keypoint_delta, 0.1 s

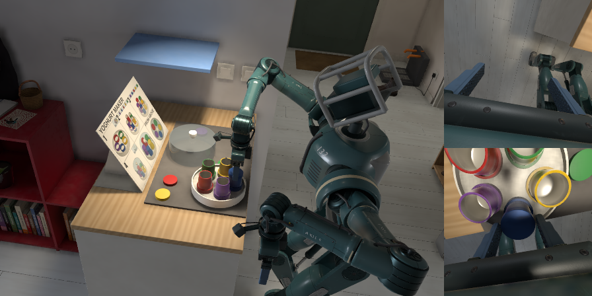R 124 949 1112, 0 100 0, 13 0 99, 60. L 181 888 669, 0 100 0, 13 0 99, 110. Base. Camera 1065, 4 60 80, 100 -7 0

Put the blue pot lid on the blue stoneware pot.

R500501500499500491501501509 B500500500
